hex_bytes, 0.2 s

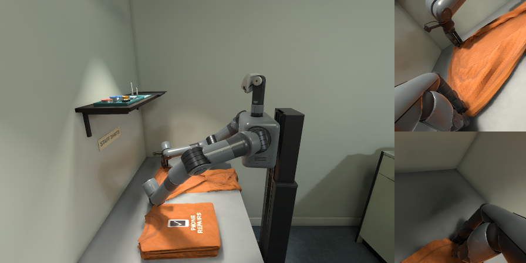R -284 705 1341, 0 100 -7, -29 7 95, 0, tips 16 37 124, 24 53 126, 6 53 125, -13 48 121. L -257 703 917, -4 99 13, 28 14 -95, 0, tips 16 -36 125, 24 -51 125, 6 -52 125, -13 -47 121. Base. Camera 722, -1 29 96, 100 2 0

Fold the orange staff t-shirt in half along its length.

800800800800800800FFF80080080080080080080080080080080080080280080E800800800FFF8008008008008008008008117FC800800800800800800
